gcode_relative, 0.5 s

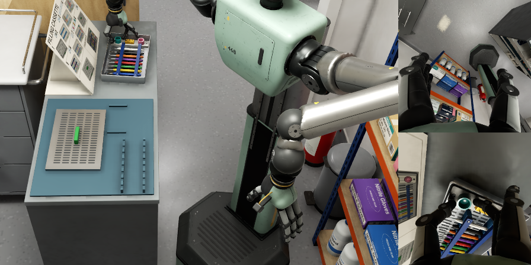R 46 -804 35, -3 0 -100, -97 23 3, 32, tips 0 -26 145, 23 85 142, 0 24 146, -23 84 142. L 421 397 351, 0 0 -100, 0 -100 0, 126, tips 0 76 145, 23 -74 147, 0 -74 147, -23 -74 147. Base. Camera 1143 795 1487, -50 -47 -73, -74 67 6

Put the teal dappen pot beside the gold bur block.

T1 G91 G1 X-1.1 Y-0.1 Z32.4 A0.0 B0.0 C0.0 S32.6
T1 M100 (index) 0.0 10.3 -7.2
T1 M100 (ring) 0.0 6.3 -3.4
